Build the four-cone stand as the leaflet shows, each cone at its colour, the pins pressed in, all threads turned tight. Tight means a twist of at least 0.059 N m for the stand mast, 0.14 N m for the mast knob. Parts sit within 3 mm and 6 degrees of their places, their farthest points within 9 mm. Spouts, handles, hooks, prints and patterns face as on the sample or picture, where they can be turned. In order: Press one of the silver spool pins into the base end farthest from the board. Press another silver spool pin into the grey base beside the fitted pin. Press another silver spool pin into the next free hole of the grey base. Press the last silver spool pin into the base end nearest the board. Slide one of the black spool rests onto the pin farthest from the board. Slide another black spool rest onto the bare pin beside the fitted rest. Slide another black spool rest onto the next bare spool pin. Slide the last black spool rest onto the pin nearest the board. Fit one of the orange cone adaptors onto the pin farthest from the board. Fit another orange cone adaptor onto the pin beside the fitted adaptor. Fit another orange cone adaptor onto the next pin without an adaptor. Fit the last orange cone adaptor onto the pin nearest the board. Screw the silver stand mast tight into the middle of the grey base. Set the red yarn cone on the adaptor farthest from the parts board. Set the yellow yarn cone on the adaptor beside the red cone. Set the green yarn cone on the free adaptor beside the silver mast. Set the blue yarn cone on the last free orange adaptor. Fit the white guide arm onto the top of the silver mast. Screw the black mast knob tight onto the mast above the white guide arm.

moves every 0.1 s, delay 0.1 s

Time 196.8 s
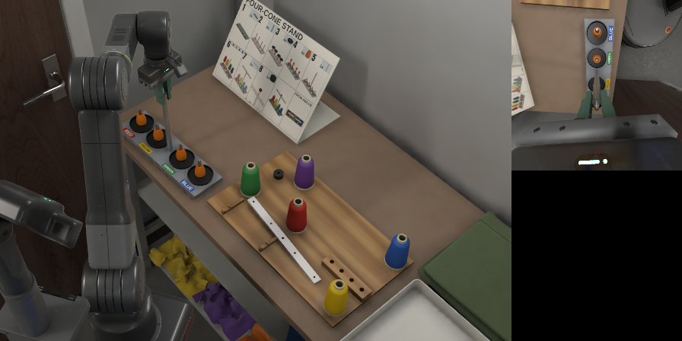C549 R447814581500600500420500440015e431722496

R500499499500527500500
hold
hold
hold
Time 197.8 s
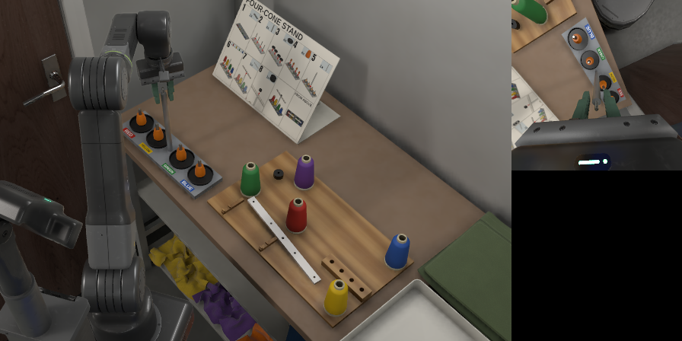C549 R447814581500600500405500468025e431722496

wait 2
R500490499500500500537
R500479499
R500466498500499500500
R503461496500496500500
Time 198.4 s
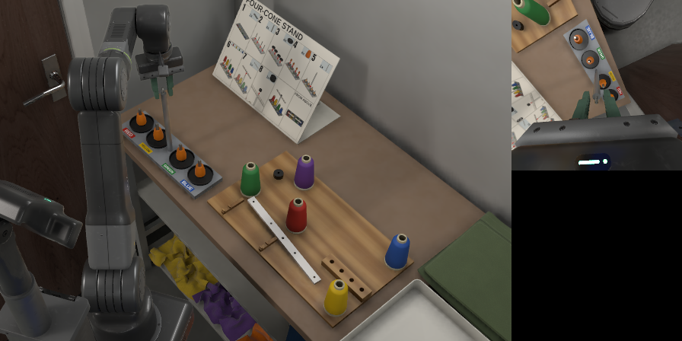C549 R447806581500600499406500467036e431721493

R512470490500490500500
R522485483500484500500
R528496478500482500500
R530502477500481500500
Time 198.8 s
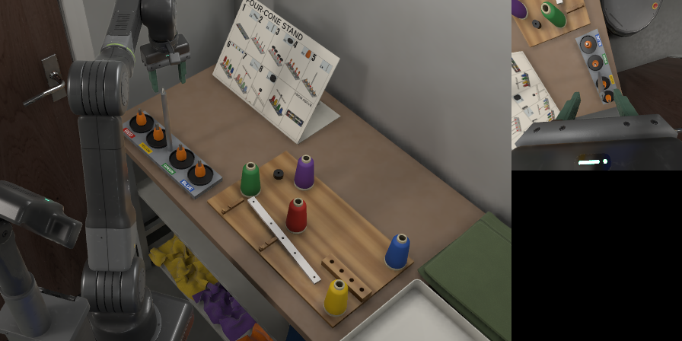C549 R455798575500600500414500449062e434718487

R529505477500481500500
R529507477500481500500
R528508478500481500500
R528509478500481500500
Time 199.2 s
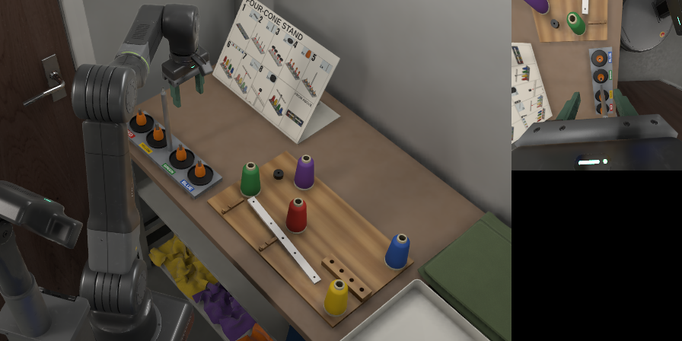C549 R467801566500600500432500426062e437716482

R528509478500482499500
R529509477500482499500
R528509478500481500500
R528510478500481500500
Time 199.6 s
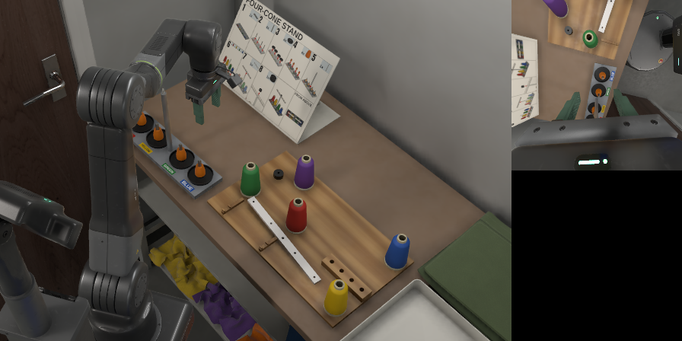C549 R480805556500600500455500411062e441715478

R528510478500481500500
R528509478500481499500
R528509478500481499500
R527509478500481500500
